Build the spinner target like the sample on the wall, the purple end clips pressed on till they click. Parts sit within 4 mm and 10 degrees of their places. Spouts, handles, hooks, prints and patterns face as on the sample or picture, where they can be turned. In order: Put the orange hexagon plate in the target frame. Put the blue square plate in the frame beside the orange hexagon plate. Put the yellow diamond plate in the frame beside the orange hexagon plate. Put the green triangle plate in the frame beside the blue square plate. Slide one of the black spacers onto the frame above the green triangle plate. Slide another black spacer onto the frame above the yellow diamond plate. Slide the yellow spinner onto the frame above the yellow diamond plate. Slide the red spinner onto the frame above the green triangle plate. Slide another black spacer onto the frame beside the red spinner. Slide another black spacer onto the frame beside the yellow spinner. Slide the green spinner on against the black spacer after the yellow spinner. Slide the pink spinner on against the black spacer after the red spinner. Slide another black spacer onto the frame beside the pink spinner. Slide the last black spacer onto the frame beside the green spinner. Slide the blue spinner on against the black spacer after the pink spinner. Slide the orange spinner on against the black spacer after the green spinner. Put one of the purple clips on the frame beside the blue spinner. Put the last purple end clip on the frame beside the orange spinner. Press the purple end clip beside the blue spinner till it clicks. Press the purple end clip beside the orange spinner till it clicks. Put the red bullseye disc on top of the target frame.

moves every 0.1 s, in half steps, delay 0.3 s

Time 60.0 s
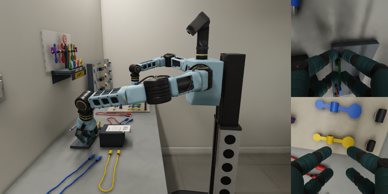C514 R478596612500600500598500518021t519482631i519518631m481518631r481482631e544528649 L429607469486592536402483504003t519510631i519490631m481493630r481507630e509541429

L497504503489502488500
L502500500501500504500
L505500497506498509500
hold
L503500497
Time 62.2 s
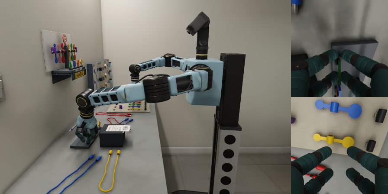C514 R478596612500600500598500518021t519482631i519518631m481518631r481482631e544528649 L428606470485594532402482505003t519510631i519490631m481493630r481507630e509540429

L502500500
L502500500
hold
L504500499500500498500
L502500500499500496500
L500502498498500492500
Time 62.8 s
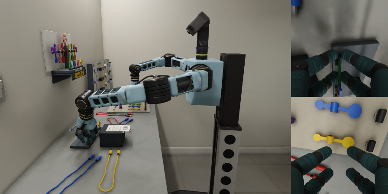C514 R478596612500600500598500518021t519482631i519518631m481518631r481482631e544528649 L429607469485593534402482505003t519510631i519490631m481493630r481507630e509540429

L498504498498502490500
L496504499495502487500
L502500500500500500500
hold
hold
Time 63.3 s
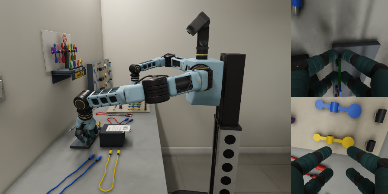C514 R478596612500600500598500518021t519482631i519518631m481518631r481482631e544528649 L428607469490594534401487506003t519510631i519490631m481493630r481507630e506541432

hold
hold
hold
L502502500498500498500
L502500500
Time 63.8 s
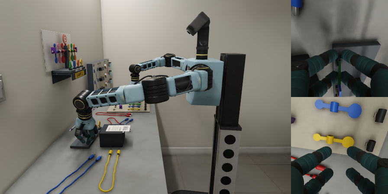C514 R478596612500600500598500518021t519482631i519518631m481518631r481482631e544528649 L428607469489593534401486505003t519510631i519490631m481493630r481507630e508541431

L502498502496498501500
L503496503495498505500
hold
hold
hold
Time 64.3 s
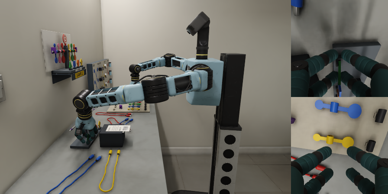C514 R478596612500600500598500518021t519482631i519518631m481518631r481482631e544528649 L428607469489594532401486505003t519510631i519490631m481493630r481507630e508540431

hold
hold
L504496501502500502500
L504496499505500503500
L504498499
L504500499
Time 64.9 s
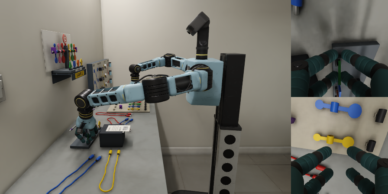C514 R478596612500600500598500518021t519482631i519518631m481518631r481482631e544528649 L428606469487594531401485505003t519510631i519490631m481493630r481507630e508540430

L502502502
L502502502
hold
L504500499500500498500
L502500500499502496500
